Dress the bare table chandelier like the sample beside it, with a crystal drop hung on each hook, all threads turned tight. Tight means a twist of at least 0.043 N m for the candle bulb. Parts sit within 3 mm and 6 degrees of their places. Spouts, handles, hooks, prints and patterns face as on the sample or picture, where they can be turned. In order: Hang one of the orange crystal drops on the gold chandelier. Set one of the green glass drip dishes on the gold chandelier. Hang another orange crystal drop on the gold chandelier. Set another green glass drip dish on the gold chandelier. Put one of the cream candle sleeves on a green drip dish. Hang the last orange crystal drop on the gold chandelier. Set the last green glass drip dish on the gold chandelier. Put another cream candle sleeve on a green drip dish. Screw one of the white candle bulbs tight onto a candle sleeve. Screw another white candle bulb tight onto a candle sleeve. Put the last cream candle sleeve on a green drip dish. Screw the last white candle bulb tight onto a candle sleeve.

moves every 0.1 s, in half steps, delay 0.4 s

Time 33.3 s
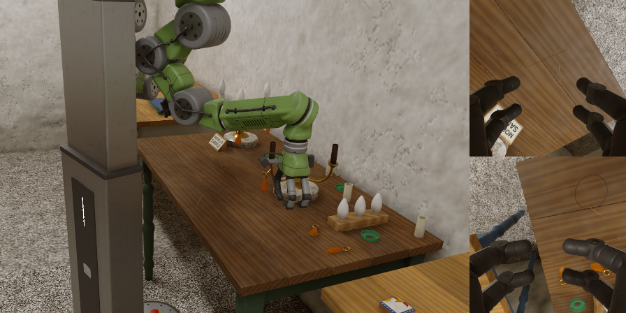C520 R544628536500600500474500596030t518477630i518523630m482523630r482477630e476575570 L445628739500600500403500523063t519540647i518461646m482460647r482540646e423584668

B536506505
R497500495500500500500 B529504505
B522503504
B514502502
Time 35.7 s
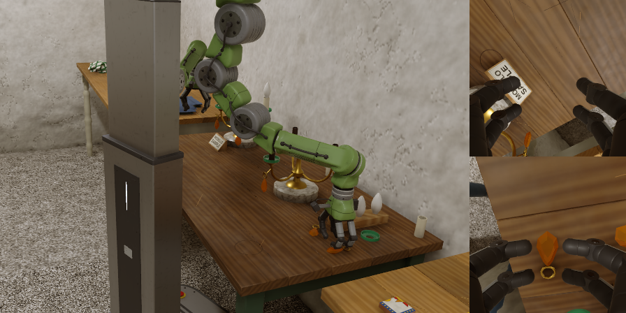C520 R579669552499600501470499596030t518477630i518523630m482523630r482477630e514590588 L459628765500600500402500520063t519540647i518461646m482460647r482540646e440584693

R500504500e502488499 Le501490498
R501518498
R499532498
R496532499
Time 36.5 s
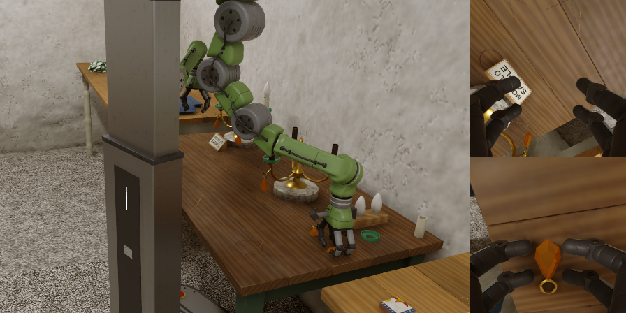C520 R579675552500600500470500596030t518477630i518523630m482523630r482477630e515590587 L459628765500600500402500520063t519540647i518461646m482460647r482540646e439583693

Rm500500501
Rt500504501i500498501m500498501r500502501
Rt500505501i500496501m500496501r500505501
Rm500495500r500505500
Rt500503500i500495500m500495500r500505500
Rt500502500i500495500m500495500r500505500
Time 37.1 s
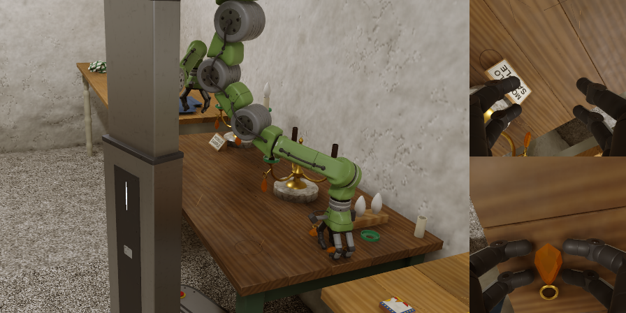C520 R579676552501600500470501596030t518477630i518523630m482523630r482477630e514590588 L459628765500600500402500520063t519540647i518461646m482460647r482540646e439583693

Rt500502500i500495500m500495500r500505500
Rt500503500i500496500m500495500r500505500
Rt500503500i500500501m500501500r500499500
Rt500499499i500499499m500498499r500502499
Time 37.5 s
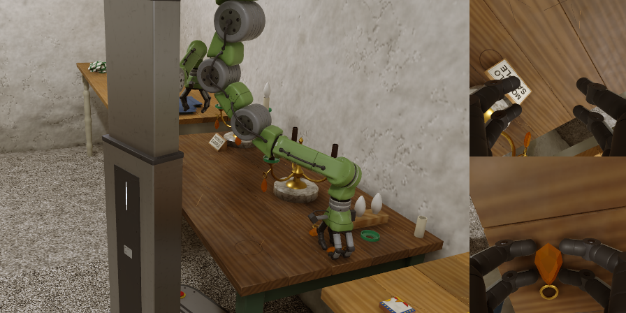C520 R579676552501600499470501596020t518482631i518518630m482518630r482482631e514590588 L459628765500600500402500520063t519540647i518461646m482460647r482540646e439583693

Rt500501498i500495498m500495497r500506497
Rt500503498i500492496m500491496r500509496
Rt500504498r500509496
hold
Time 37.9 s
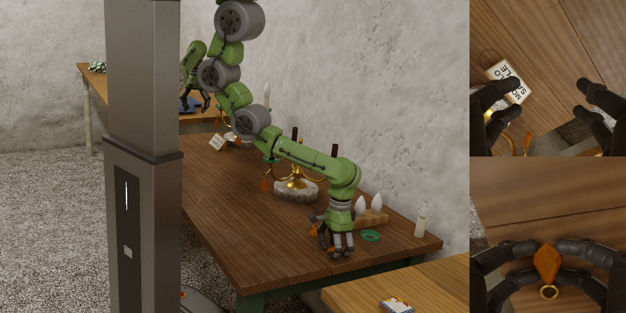C520 R579676552501600499470501595015t518484631i518516631m482516631r482484631e514590588 L458628765500600500402500520063t519540647i518461646m482460647r482540646e439583693

Ri500495498
hold
hold
hold
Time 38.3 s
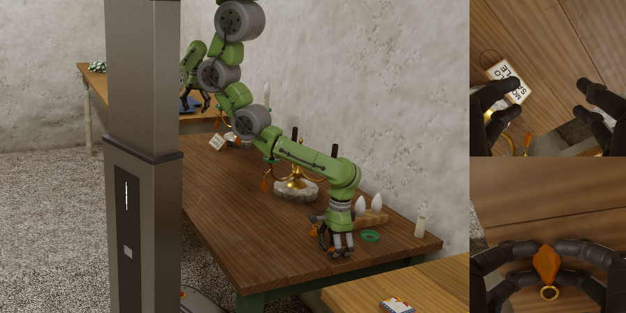C520 R579676552501600500470501596012t518485629i518513629m482514630r482485630e514590588 L459628765500600500402500520063t519540647i518461646m482460647r482540646e439583693

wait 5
R500490500
R502474501500498500500
R512450508498486499500r500509496
R526430520498472499500t500502499
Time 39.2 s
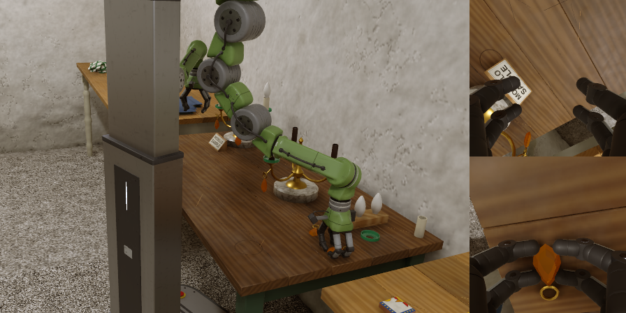C520 R579676552501600500470501596012t518485629i518513629m482514630r482485630e514590588 L459628765500600500402500520063t519540647i518461646m482460647r482540646e439583693

R544416535498458501500
R560412552496446501500
R563418572496436501500
R559428585497428503500
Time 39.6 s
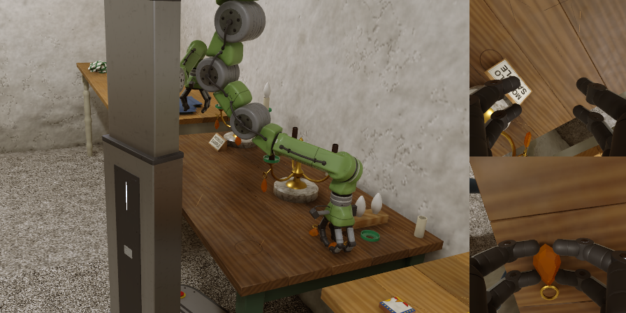C520 R581668553501600499464502593012t518485629i518513629m482515630r482485630e514588589 L459628765500600500402500520063t519540647i518461646m482460647r482540646e439583693

R552436597496422505500
R547444607495418505500
R539456613495414505500
R534466615496412507500
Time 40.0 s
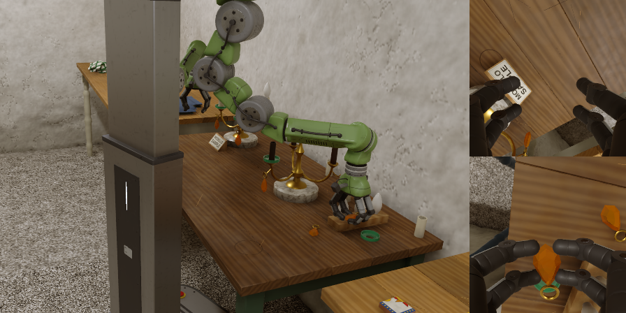C520 R593650566502600496428504569012t518485629i518513629m482515630r482485630e519582590 L459628765500600500402500520063t519540647i518461646m482460647r482540646e439583693

R530474616496412507500
R526480615496412507500m500492496
R520484614495410509500e535472539
R516486613495410509500e536468541 Le500498500
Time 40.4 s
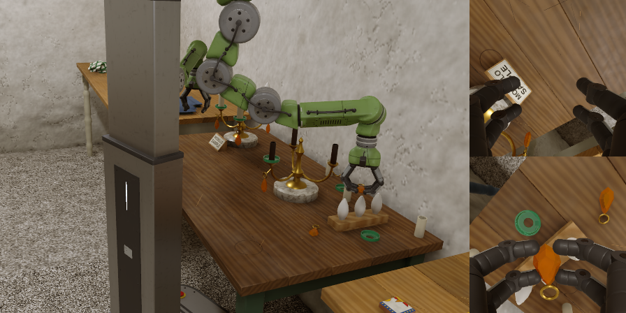C520 R603639590501600492401502513012t518485629i518513629m482515630r482485630e526576595 L459628765500600500402500520063t519540647i518461646m482460647r482540646e439583693

R515490612495410509500
R511492611495410511500
R506494612496412513500
R498498612496412513500
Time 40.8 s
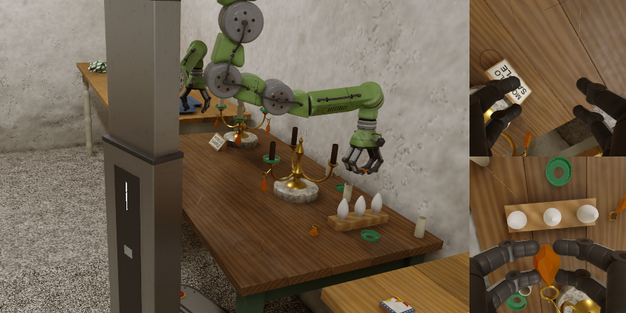C520 R608634615501599488415495448012t518485629i518513629m482515630r482485630e534570604 L459628765500600500402500520063t519540647i518461646m482460647r482540646e439582693

R484504612496412513500e517486557
R469510610496412513500e507494558
R454516606496412515500e497506555 Le500500500
R443520602495412517500e491506556 Le500496500
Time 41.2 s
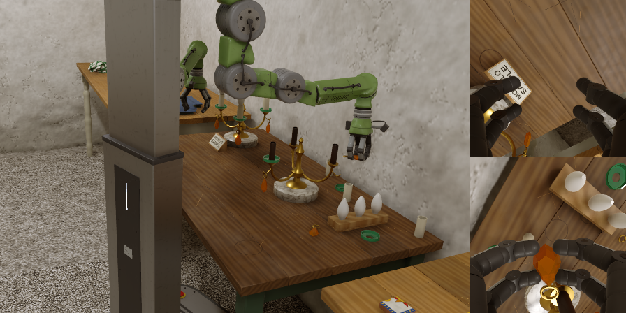C520 R610633640501599484467485407012t518485629i518513629m482515630r482485630e542564616 L459628765500600500402500520063t519540647i518461646m482460647r482540646e439583692

R434522602495412517500
R430522603495414517500
R424522601497418518500
R418520600497422520500
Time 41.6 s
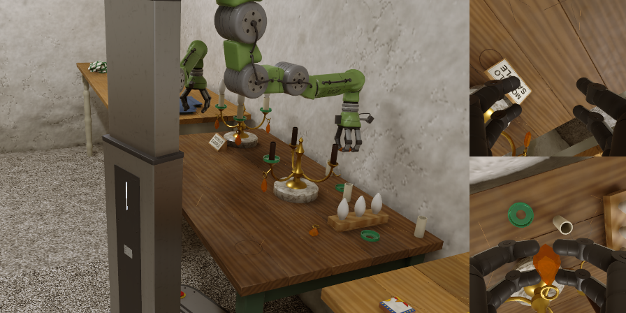C520 R603635664502598480533481408012t518485629i518513629m482515630r482485630e542564629 L459628765500600500402500520063t519540647i518461646m482460647r482540646e439583692

R413524590495428517500
R407528582498434516500t500502500r500509495
R404534563498444516500
R407534543498454514500
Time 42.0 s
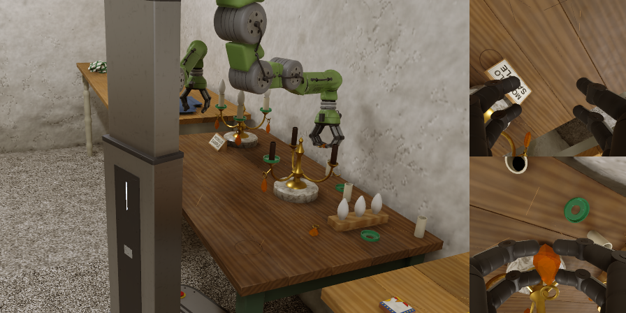C520 R587640686502597477584486448012t518485629i518513629m482515630r482485630e539560644 L459628765500600500402500520063t519540647i518461646m482460647r482540646e439583692

R430532514499466510500t500502499
R460524489501480504500
R483514485501492502500
R496504493501498502500
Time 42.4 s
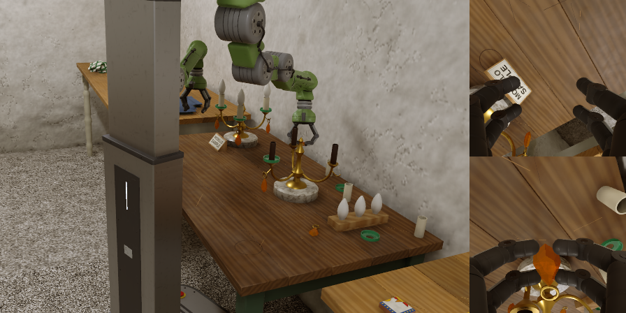C520 R567647702502596473600496492012t518485630i518513629m482514630r482485630e532559655 L459628765500600500402500520063t519540647i518461646m482460647r482540646e439583692

hold
R501500498
hold
hold
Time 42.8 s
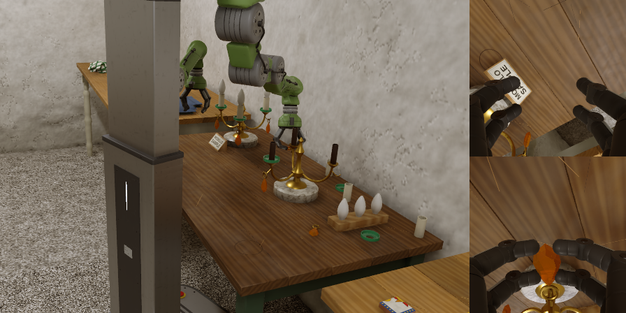C520 R559651702502596474600499506012t518485630i518513629m482514630r482485630e528562653 L458628765500600500402500520063t519540647i518461646m482460647r482540646e439583693

hold
R499498496
hold
R501500496
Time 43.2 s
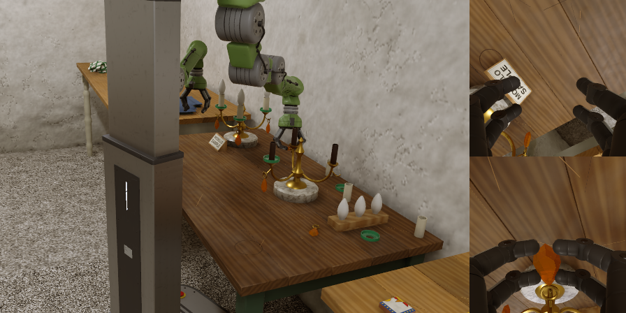C520 R559651702502596474600500506012t518485630i518513629m482514630r482485630e528562653 L459628765500600500402500520063t519540647i518461646m482460647r482540646e439583693

hold
hold
Rt500493502i500502499m500495498r500506497
Rt500491505i500504503
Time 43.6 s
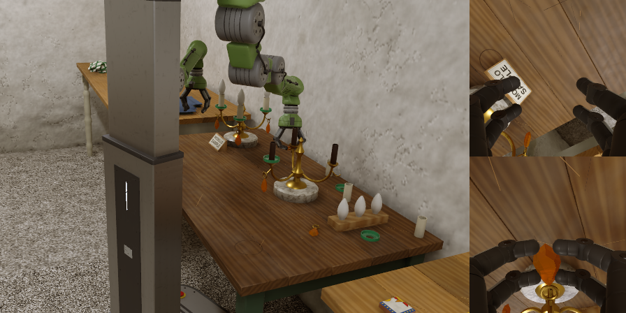C520 R559650702502596474600500506012t518485630i518513629m482514630r482485630e528562653 L459628765500600500402500520063t519540647i518461646m482460647r482540646e439583693

Rt500491504i500505502
Rt500492504i500505502
Rt500496503i500505502
Rt500499502i500505502m500496498r500504498
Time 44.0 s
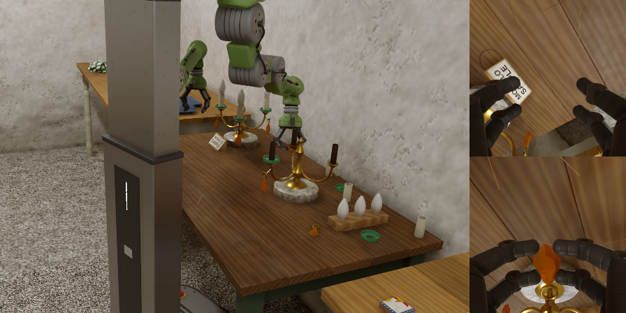C520 R559651702502596474600500506016t518482631i518514629m482515630r482485630e528562653 L459628765500600500402500520063t519540647i518461646m482460647r482540646e439583693

Ri500505501
hold
hold
hold
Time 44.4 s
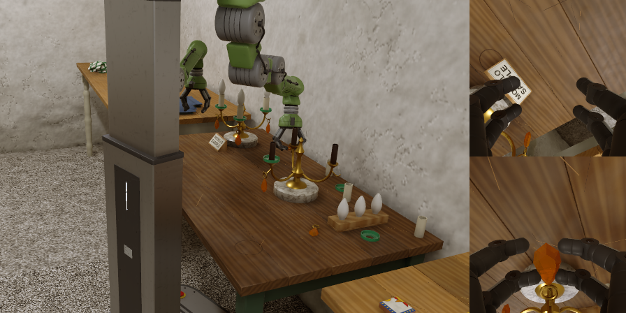C520 R559651702502596474600500506031t519473636i518520632m482515630r482485630e528562653 L459628765500600500402500520063t519540647i518461646m482460647r482540646e439583693

R500504494
R501508490e498512491
R501512488e497520489
R501516490e498522491 Le500500500
